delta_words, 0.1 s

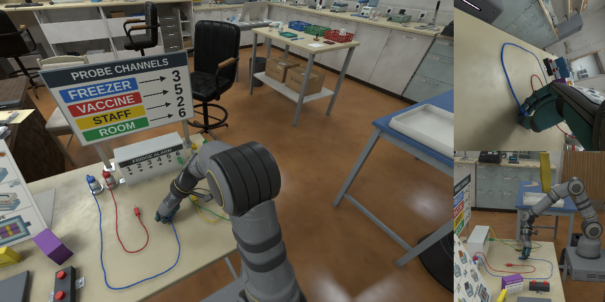R -190 608 372, -21 96 20, -71 0 -71, 11, tips 13 26 105, 20 49 106, 5 49 106. Base. Camera 622, 0 66 75, 100 0 0

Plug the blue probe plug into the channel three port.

R right 1 down 2 away 1 tipaway 0 close 11t502516495i499493497m500494496 B500500500
